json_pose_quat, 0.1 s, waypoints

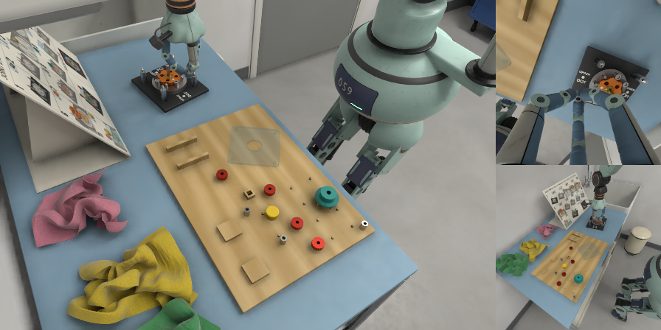R 460 -184 93, 0 1 -100, 0 -100 -1, 8, tips 0 -12 146, 10 6 146, -11 6 147. Base. Camera 739 479 606, -38 -52 -77, -85 53 6
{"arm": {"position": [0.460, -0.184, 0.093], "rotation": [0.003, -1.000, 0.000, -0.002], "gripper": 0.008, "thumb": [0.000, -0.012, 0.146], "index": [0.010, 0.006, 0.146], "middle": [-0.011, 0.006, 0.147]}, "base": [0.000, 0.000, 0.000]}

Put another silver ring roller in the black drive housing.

{"arm": {"position": [0.454, -0.251, 0.093], "rotation": [0.001, -1.000, -0.004, 0.000], "gripper": 0.000, "thumb": [0.000, -0.009, 0.145], "index": [0.006, 0.004, 0.144], "middle": [-0.006, 0.003, 0.144]}}
